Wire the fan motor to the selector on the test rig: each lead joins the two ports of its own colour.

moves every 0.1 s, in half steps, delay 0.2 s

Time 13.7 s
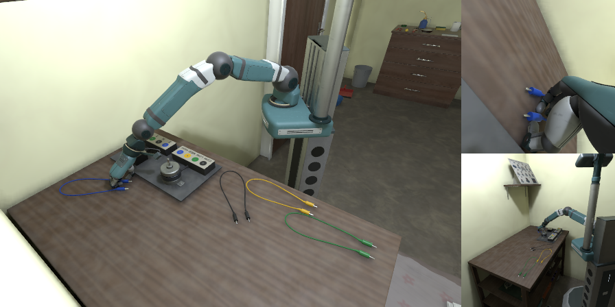C537 R391671430473594520444502417010t517524607i519556608m506544575e485578486

Rt500505498i500498498m500500498
Rt501508498i501496497m500500497
Ri501495497
Rt500506499i501493497m500500497
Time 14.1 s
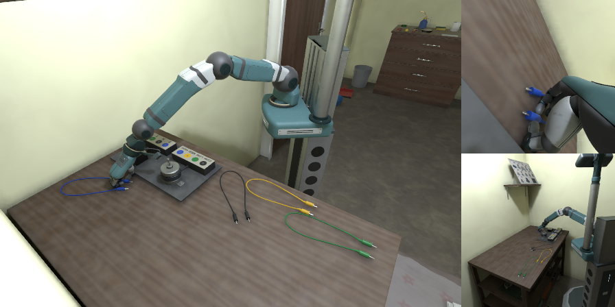C537 R391671430473594520444502417008t517526606i519554607m506544574e485578486

Rt499502499i500494497m500500497
Rt499500500i500496499m500500497
R498502501t499500499i501495497m500500497
R498502501498506496500t499499500i501496498m500500497
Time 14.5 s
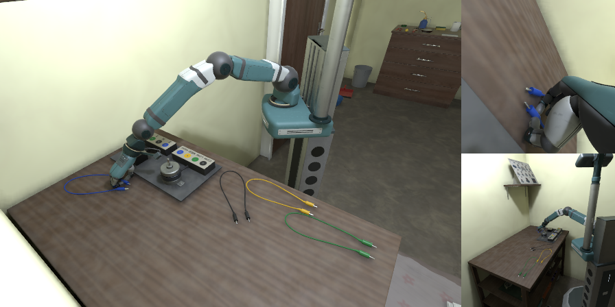C537 R391671430473594520444502417003t518531606i519554608m506544571e485578486

R499502503492516488500t499500499m500500497
R500502504485530483500t499500500m500500497
R500502504479538479500m500500499
R498502505476544478500i501496498
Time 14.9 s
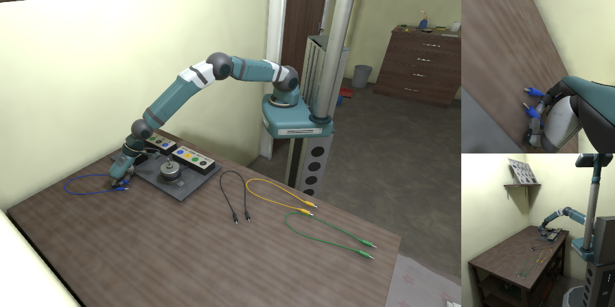C537 R391671430477595519440502420004t518529606i519553608m506544567e485579486

R498502505474546479500t500501499i501495497m500501500
R500502504473546482500i500496498
R499502503472546484500i500496498
R499500503469546486500t499500500i500498499
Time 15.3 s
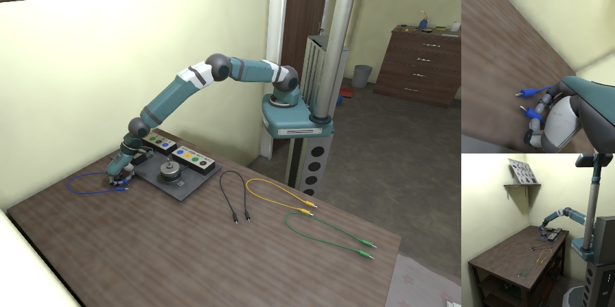C537 R392671431496600507419501441004t517529606i520553608m506544566e484580487

R501502502468546489500t500500501m500499501
R502502504467544492500t500501500i501497498
R502502504466542494500t501500500i501497499
R500502504462542496500t501501499m500500501
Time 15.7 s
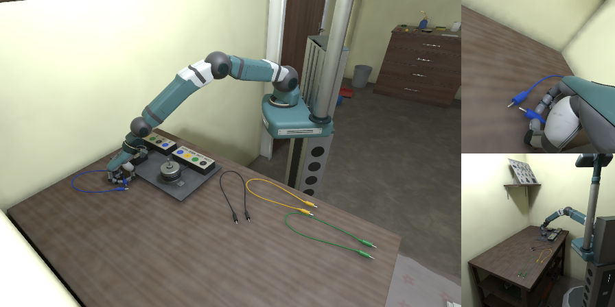C537 R392671430505599485404500471005t517529606i519553608m506545566e484578488

R501502502460540499500i500497498
R501502502464532500500t500502499i500496498m500501499
R501502502476522501500t500503499m500501498
R499502503485512501500m500500497
